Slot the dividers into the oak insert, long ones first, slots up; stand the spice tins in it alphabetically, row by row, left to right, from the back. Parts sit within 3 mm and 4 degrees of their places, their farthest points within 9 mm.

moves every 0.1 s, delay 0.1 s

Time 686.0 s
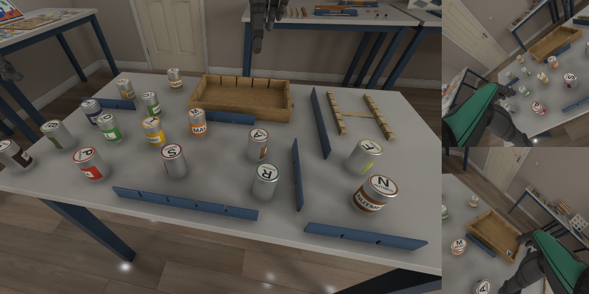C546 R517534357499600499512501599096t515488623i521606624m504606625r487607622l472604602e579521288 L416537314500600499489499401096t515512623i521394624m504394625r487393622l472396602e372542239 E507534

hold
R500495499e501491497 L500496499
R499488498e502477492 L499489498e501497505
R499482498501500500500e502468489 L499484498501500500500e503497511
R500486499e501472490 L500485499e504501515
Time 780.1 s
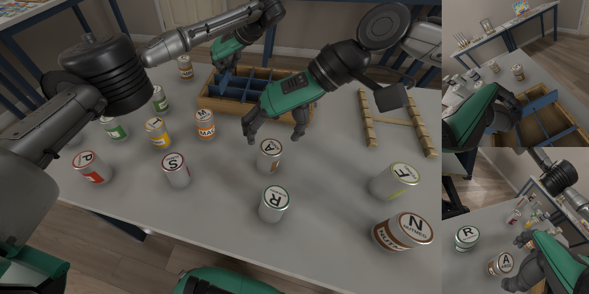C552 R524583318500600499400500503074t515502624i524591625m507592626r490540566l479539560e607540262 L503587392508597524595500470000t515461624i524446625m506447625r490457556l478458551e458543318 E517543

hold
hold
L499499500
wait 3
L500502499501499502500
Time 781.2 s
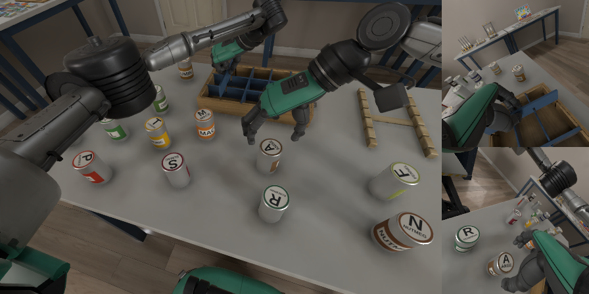C552 R524583318500600499400500503074t515502624i524591625m507592626r490540566l479539560e608540262 L502590392501597526596507471000t515461624i524446625m506447625r490457556l478458551e461544317 E517543

L499507498
L499505500
L500504502
L500503501
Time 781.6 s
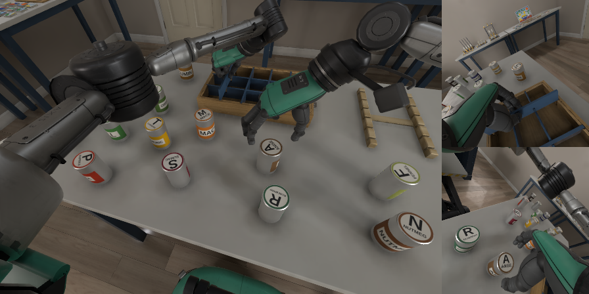C552 R524583318500600499400500503074t515502624i524591625m507592626r490540566l479539560e608540262 L502592392500597526596507471000t515461624i524446625m506447625r490457556l478458551e461545317 E517543

L500503499
hold
hold
L500501500500500501500
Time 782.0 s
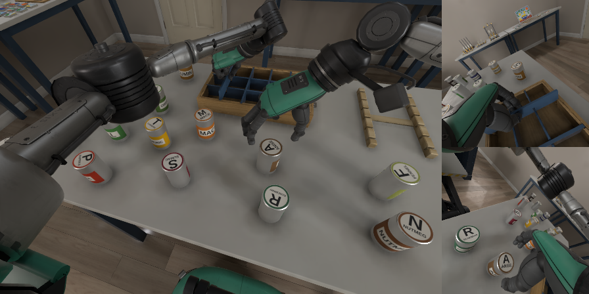C552 R524583318500600499400500503074t515502624i524591625m507592626r490540566l479539560e608540262 L502593392500597526595507471000t515461624i524446625m506447625r490457556l478458551e461546317 E517543

hold
hold
R500505499t500504500i500496500m500497500 L500506500t502479491i497509496m500511494
R500512499t500506500i500494500m500495500 L500511500500500501500t502474488i497512495m499513492
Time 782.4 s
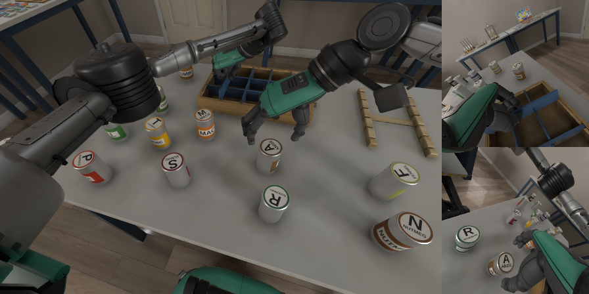C552 R524583318500600500400500503073t515503624i524591625m507591626r490540566l479539560e608540262 L502594392500597526595508471000t515461624i524446625m506447625r490457556l478458551e461546317 E517543

R501520499t500506500i500494500 L500515500t502473488i497512495m499514492
R501523499t500505500i500494500m500495500 L500515500500500501500
R500521499t500505500i500494500m500495500 L499514500m504514492
R499515500t500505500i500495500m500495500 L499512500
